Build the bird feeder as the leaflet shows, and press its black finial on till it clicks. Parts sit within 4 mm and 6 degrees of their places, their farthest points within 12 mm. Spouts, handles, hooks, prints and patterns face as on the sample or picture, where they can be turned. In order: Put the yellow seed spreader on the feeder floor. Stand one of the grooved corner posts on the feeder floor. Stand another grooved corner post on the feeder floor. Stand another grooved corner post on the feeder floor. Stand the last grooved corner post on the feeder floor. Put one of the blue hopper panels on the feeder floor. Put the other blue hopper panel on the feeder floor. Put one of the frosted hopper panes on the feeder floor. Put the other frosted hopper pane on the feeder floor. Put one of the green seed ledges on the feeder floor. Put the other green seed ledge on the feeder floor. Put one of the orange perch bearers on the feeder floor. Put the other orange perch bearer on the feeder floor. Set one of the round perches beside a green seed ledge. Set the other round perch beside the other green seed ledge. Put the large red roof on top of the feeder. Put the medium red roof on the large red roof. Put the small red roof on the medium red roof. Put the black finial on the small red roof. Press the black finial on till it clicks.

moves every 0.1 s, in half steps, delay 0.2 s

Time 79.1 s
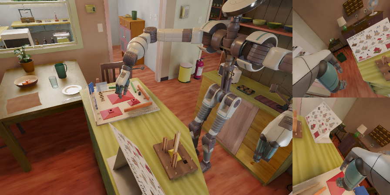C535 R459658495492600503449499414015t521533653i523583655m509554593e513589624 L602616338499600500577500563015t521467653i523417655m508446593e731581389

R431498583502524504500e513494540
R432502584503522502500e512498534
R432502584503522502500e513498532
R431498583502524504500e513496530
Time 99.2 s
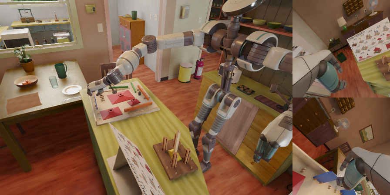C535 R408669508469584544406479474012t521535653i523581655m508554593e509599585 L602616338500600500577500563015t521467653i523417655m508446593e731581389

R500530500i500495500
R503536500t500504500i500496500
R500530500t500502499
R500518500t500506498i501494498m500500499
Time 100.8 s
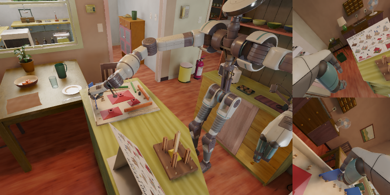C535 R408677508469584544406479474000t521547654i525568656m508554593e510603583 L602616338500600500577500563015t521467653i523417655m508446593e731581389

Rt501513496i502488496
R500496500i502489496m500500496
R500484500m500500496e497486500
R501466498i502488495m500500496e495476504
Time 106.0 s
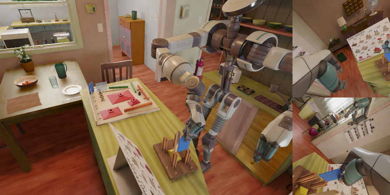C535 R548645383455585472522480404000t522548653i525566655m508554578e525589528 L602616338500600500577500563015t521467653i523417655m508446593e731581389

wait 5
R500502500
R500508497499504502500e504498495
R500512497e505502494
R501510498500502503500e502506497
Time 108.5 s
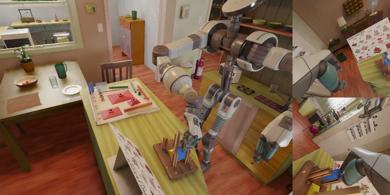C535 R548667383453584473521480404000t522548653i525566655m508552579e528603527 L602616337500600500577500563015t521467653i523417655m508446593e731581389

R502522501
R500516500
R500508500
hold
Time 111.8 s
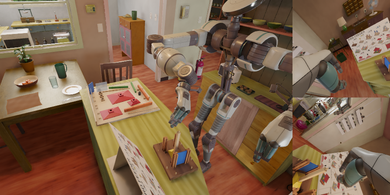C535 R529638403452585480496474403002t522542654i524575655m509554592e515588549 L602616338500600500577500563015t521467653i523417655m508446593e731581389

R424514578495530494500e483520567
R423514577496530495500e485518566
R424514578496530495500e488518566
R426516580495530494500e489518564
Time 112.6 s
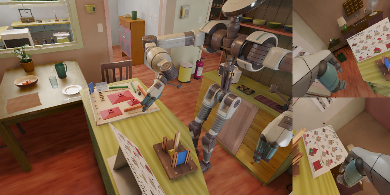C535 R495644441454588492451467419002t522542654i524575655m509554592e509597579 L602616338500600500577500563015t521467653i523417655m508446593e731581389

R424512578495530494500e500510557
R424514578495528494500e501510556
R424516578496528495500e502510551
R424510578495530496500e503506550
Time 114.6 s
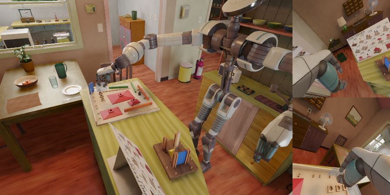C535 R415658529480597509404478516002t522542654i524575655m509554592e513603618 L602616338500600500577500563015t521467653i523417655m508446593e731581389

R424512578495528496500e496502482
R424514578496528495500e493502475
R424514578495528496500e492502467
R429518572495528496500e493502460
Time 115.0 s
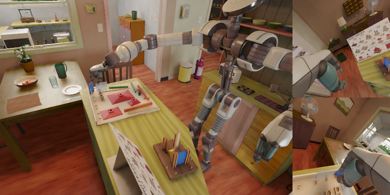C535 R399661547486599509408484537002t522542654i524575655m509554592e512603614 L602616338500600500577500563015t521467653i523417655m508446593e731581389

R439524565495524496500e493504455
R463534540498514499500
R484532515
R497522500
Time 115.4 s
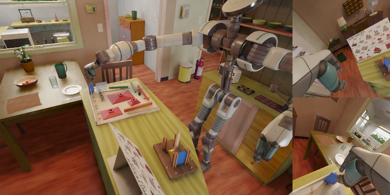C535 R386666561491599507416489552002t522542654i524575655m509554592e511604606 L602616338500600500577500563015t521467653i523417655m508446593e731581389

hold
hold
R500500500500502500500
hold
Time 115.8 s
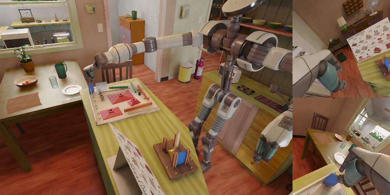C535 R386669561490599508416487552002t522542654i524575655m509554592e511605605 L602616338500600500577500563015t521467653i523417655m508446593e731581389

hold
hold
hold
R501498498
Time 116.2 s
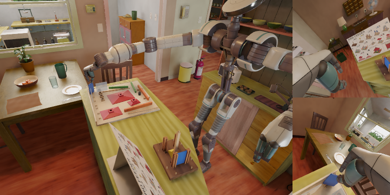C535 R386669561490599508416488553002t522542654i524575655m509554592e511605604 L602616338500600500577500563015t521467653i523417655m508446593e731581389

hold
hold
hold
R500516500
R500530500
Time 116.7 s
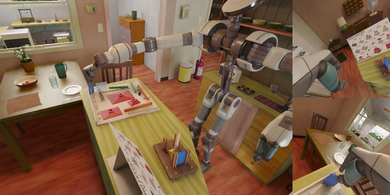C535 R386669561490599508416487553002t522542654i524575655m509554592e511605604 L602616338500600500577500563015t521467653i523417655m508446593e731581389

R500538500
R500532500
R500520500
hold
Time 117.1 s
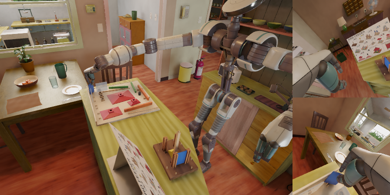C535 R386676561490599508416488553002t522542654i524575655m509554592e512608602 L602616338500600500577500563015t521467653i523417655m508446593e731581389

hold
hold
hold
hold
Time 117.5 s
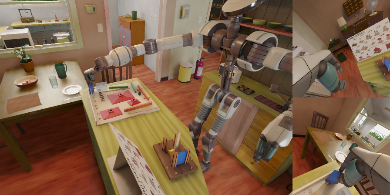C535 R386676561490599508416487553002t522542654i524575655m509554592e512609602 L602616338500600500577500563015t521467653i523417655m508446593e731581389

Rt500504500i500497500
Rt500506500i501496500
Ri501496500
Rt500506499i501495500
Rt500505499i500496500
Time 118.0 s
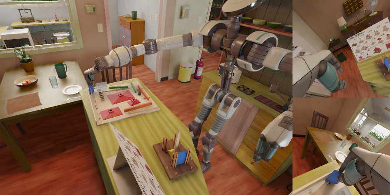C535 R386676561490599508416487553000t522547654i525571655m509554592e512609602 L602616338500600500577500563015t521467653i523417655m508446593e731581389

Rt500502500
Rt500504498i500496498
Rt501509497i502491497m500500497
Rt501513495i502488495m500499496
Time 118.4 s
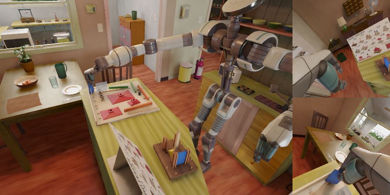C535 R386676561490599508416487553000t522548654i524569655m509554592e512609602 L602616338500600500577500563015t521467653i523417655m508446593e731581389

Ri502489496
R500490500m500500496
R500474500i502489496m500500496
R500454500m500500496
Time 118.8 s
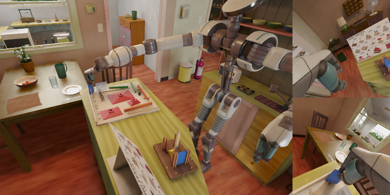C535 R386676561490599508416488553000t521550653i525568654m509553588e512609602 L602616338500600500577500563015t521467653i523417655m508446593e731581389

R500436500m500500496e495468514
R505418496500498500500e494460521
R512404487498494499500m500500496e495458526
R530410473498488499500e499464534
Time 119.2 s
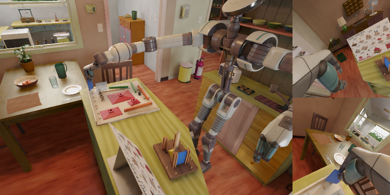C535 R387660560490599507416487552000t522550653i525568654m509554583e511602606 L602616338500600500577500563015t521467653i523417655m508446593e731581389

R551432451501480498500e505476544
R567458437501472498500m500502498e507488545
R575482426501468498500e509500542
R577490423498466499500e510502537
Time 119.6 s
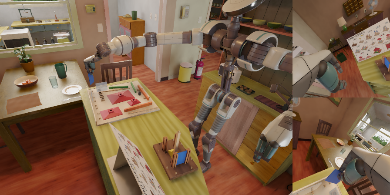C535 R396647551489599506409487540000t522550653i525568654m509554580e512597615 L602616338500600500577500563015t521467653i523417655m508446593e731581389

R580498422498466499500e507504530
R579496424500466497500e506502522
R580496422500466497500e504502515
R580494420498466499500e504502511
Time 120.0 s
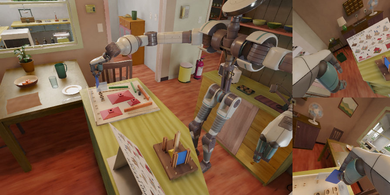C535 R413646534488599504402487516000t522550653i525568654m509555579e513597622 L602616338500600500577500563015t521467653i523417655m508446593e731581389

R580498422500466497500e504504505
R580496422500464497500e502502501
R580498422500466497500e500502497
R578498421498466499500e498504493
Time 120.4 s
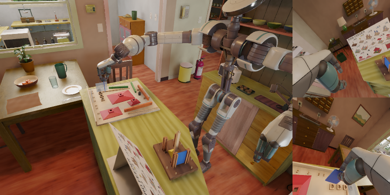C535 R432644515487599501402488487000t522550653i525568654m509555579e514598623 L602616338500600500577500563015t521467653i523417655m508446593e731581389

R578496421498466499500e497502488
R580496422500466497500e498502483
R578494421500466497500e496502479
R578496421498466499500e493502475
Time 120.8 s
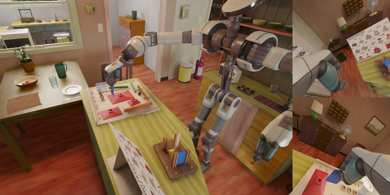C535 R447643500488599498407488466000t522550653i525568654m509555579e513598620 L602616338500600500577500563015t521467653i523417655m508446593e731581389

R579498424498466499500e493504472
R577492423498466499500e494502468
R577492423498466499500e493500462
R577496423500466497500e493502460
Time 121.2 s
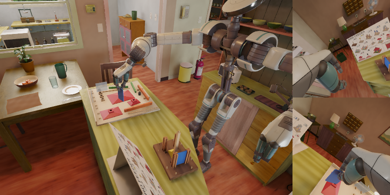C535 R466642481489599495420488441000t522550653i525568654m509555579e512598614 L602615338500600500577500563015t521467653i523417655m508446593e731581389

R579496424500466497500e492502457
R577492423498466499500e495502454
R577494423498466499500e495502449
R579496424498466499500e496500445
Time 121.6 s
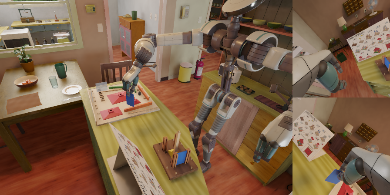C535 R481641466492599493435489425000t522550653i525568654m509555579e510599604 L602616338500600500577500563015t521467653i523417655m508446593e731581389

R579496424500466500500e496500442
R577494423498466499500e498500439
R577496423500468497500e501502436
R577494423498468499500e501500431
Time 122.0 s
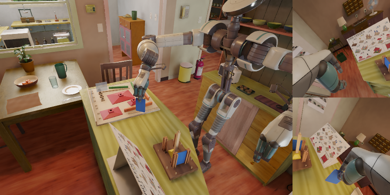C535 R500640446495599491459489409000t522550653i525568654m509555579e509598591 L602616338500600500577500563015t521467653i523417655m508446593e731581389

R577494423500466500500e502500430
R578494426500466500500t502511497e506500428
R576492424498466499500e510500426
R577492423498466499500e513500422
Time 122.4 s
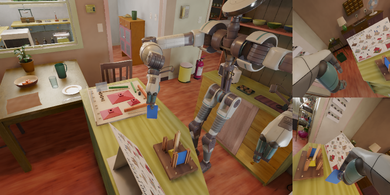C535 R515639432497599490480490403000t522550653i525568654m509555579e510598575 L602616338500600500577500563015t521467653i523417655m508446593e731581389

R579496424498468499500e516502418
R574502428498470499500
R565514436498472499500
R546530455500480500500
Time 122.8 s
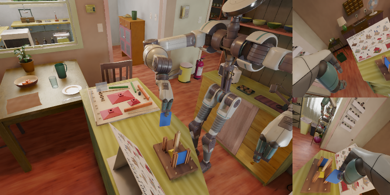C535 R533639413500599489507490401000t522550653i525568655m509555579e513598558 L602616337500600500577500563015t521467653i523417655m508446593e731581389

R520538480
R502528497498498499500
R498514503
R499502502
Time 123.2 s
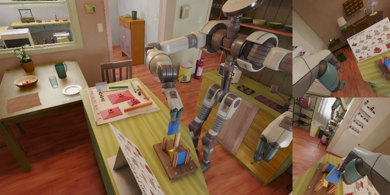C535 R538645409501599490514490402000t522550653i525568655m509555579e516603551 L602616337500600500577500563015t521467653i523417655m508446593e731581389

hold
hold
hold
Rt502511496m499497499
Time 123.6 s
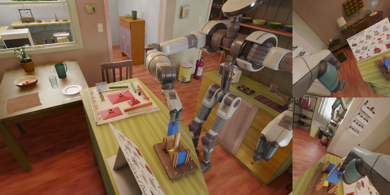C535 R538645409501599489514489402000t522550653i525568655m509555579e516604551 L602616337500600500577500563015t521467653i523417655m508446593e731581389

hold
hold
Rm499498501
hold
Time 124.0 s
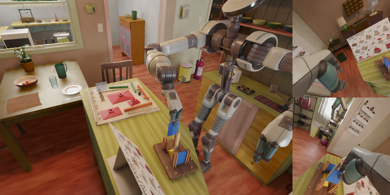C535 R538645409501599489514489402000t522550653i525568655m507551579e516603551 L602616338500600500577500563015t521467653i523417655m508446593e731581389

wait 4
R499502502
R500506503499496502500
R500510503
R499512502
R500512500
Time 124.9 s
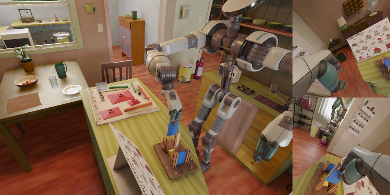C535 R538647409501599489516489402000t522550653i525568655m507551579e516604552 L602616338500600500577500563015t521467653i523417655m508446593e731581389

R500512500
R500512500
R500512500e500498500
R500510500
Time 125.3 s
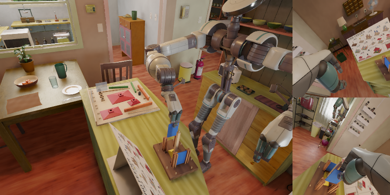C535 R538649409501599489516489402000t522550653i525568655m507551579e517606552 L602616338500600500577500563015t521467653i523417655m508446593e731581389

hold
hold
hold
R500514500
